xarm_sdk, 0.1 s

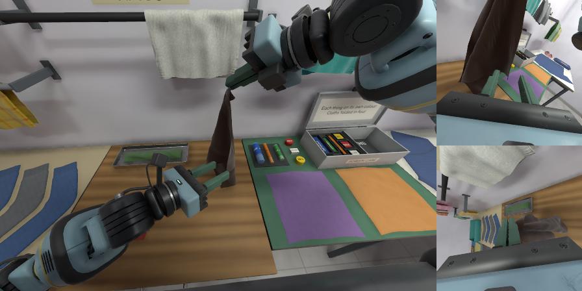R 517 -67 1183, 53 62 -58, 18 -75 -63, 2. L 416 -25 998, 55 -81 -20, -79 -58 18, 41. Base. Head -5 45. Camera 194 -7 1314, 70 -6 -71, -9 -100 0
right.set_servo_cartesian([516.8, -67.0, 1182.8, -132.7, -30.8, -15.3])
right.set_gripper_position(12)
left.set_servo_cartesian([416.4, -25.0, 997.7, 137.6, -74.5, -12.3])
left.set_gripper_position(320)
base.move(0.0, 0.0, 0.0)
head.move(-4.9, 45.1)

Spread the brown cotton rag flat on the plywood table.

right.set_servo_cartesian([516.8, -67.3, 1182.9, -132.6, -30.8, -15.3])
right.set_gripper_position(0)
left.set_servo_cartesian([418.3, -37.2, 997.7, 137.7, -74.6, -12.4])
